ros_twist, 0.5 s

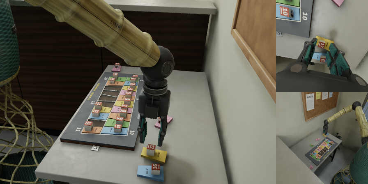R 639 -559 80, -1 0 -100, 89 -46 -1, 40. Base. Camera 457 -1090 541, 22 84 -49, 97 -24 1

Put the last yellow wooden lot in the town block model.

twist: {linear: {x: -0.001, y: 0.000, z: -0.058}, angular: {x: -0.01, y: 0.00, z: -0.03}}
gripper: {position: 0.040}
cmd_vel: {linear: {x: 0.000, y: 0.000}, angular: {z: 0.000}}
